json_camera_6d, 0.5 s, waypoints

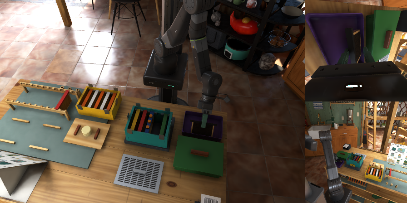R 256 110 1136, -11 94 31, -19 29 -94, 44. Base. Camera 1893, -1 -64 -77
{"arm": {"position": [0.256, 0.110, 1.136], "rotation": [0.975, 0.164, -0.151, -0.194, 0.285, -0.939], "gripper": 0.044}, "base": [0.000, 0.000, 0.000]}

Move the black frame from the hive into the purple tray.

{"arm": {"position": [0.259, 0.119, 1.171], "rotation": [0.975, 0.163, -0.151, -0.194, 0.285, -0.939], "gripper": 0.044}, "base": [0.000, 0.000, 0.000]}
